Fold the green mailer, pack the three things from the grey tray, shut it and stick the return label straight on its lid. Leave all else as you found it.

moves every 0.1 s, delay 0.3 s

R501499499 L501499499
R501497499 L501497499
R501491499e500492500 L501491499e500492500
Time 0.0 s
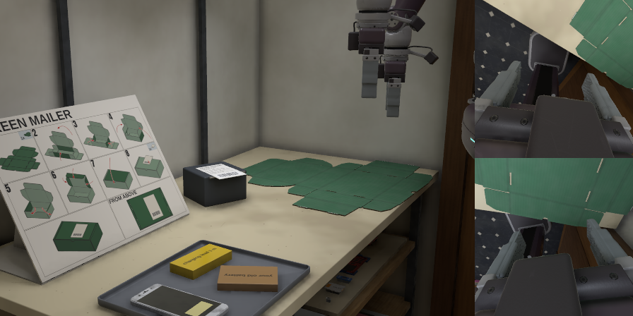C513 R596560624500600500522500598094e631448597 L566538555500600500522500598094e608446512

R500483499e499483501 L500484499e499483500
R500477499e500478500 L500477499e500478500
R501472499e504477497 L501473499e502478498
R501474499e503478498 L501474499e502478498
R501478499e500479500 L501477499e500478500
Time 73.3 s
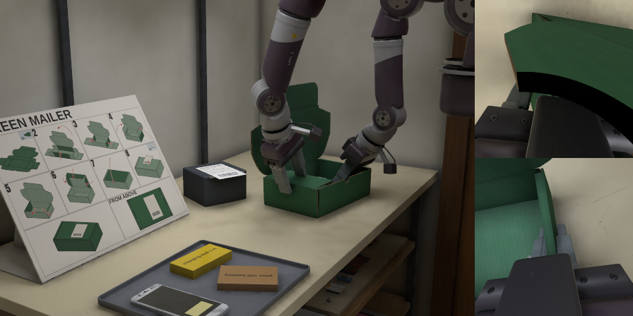C513 R563606622457582537566500575013e592489598 L531593581528591532560458568054e539479542

L500503500493500505500
L500507499487500510496
L500510500485500513500
L500511500486500513500
L499513500487500515500
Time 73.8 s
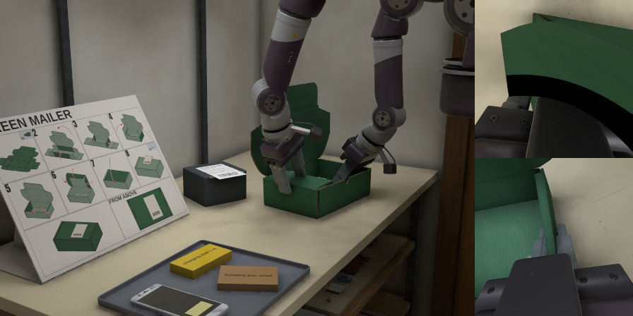C513 R563606622458582538566499575013e592489598 L531594581524594526562465570053e541478546

L498515500490500518500
L497515500499499517500
L497511501508499513492
L496507500510500509500
L496504499508500508500
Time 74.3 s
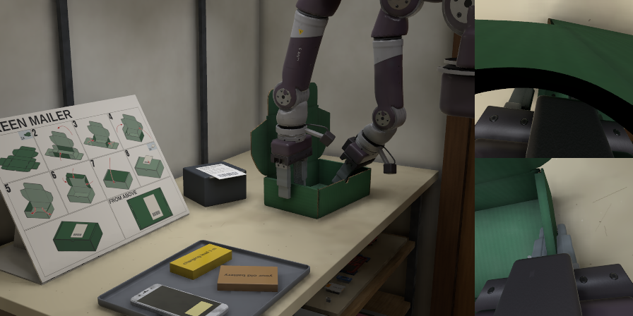C513 R563606621457582538566500575013e592489598 L530600580497600506566498575050e549479556

L495503497507500508489
L495502497507500509500
L496501497507500510500
L497499497506499509500
L498500497503500506500
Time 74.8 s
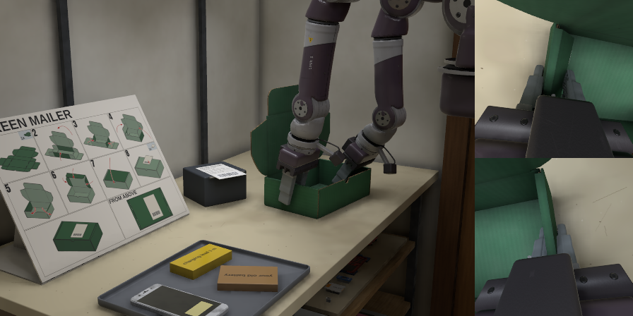C513 R563606621457582538566500575013e592489598 L528603580481596521566496575031e550481554

L499500498501500502500e529513465
hold
L500499496
hold
hold
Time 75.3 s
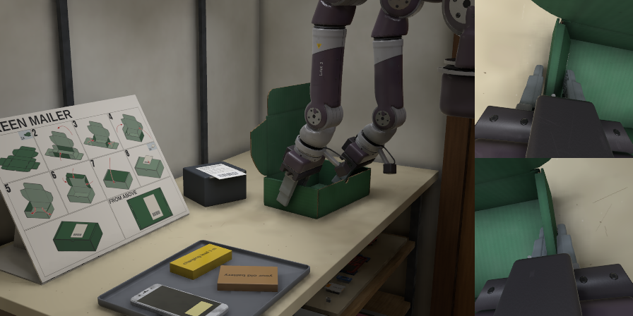C513 R563606621457582537566500575013e592489598 L527603580471591529567497575032e553483551

hold
hold
L499499498499500501490
L498499497501500504500
L496500495503499509500
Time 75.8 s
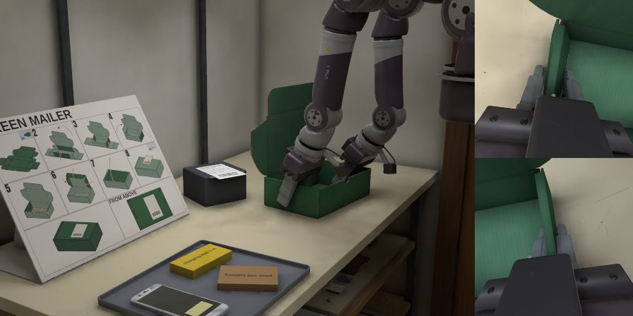C513 R563606621457582537565500576013e592489598 L527603580472591529566497575032e558485545

L496500497505499512490
L497499500506500512500
L499501501505500509492
L500501500502500505500
L501502500
